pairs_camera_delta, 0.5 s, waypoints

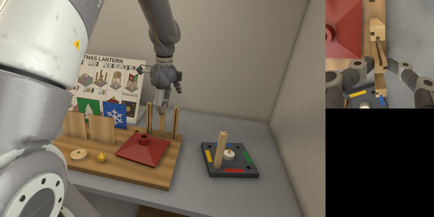R 2 -8 833, -2 84 54, 33 -51 80, 16, tips 0 -21 176, 30 125 157, 0 19 178, -30 124 157. Camera 537, 5 -88 -46

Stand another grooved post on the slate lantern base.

position x=+1 y=-24 z=-13 grip=-16 thumb thumb_x=+0 thumb_y=+24 thumb_z=-11 index index_x=+0 index_y=-14 index_z=+11 middle middle_x=+0 middle_y=-36 middle_z=-19 ring ring_x=+0 ring_y=-14 ring_z=+11
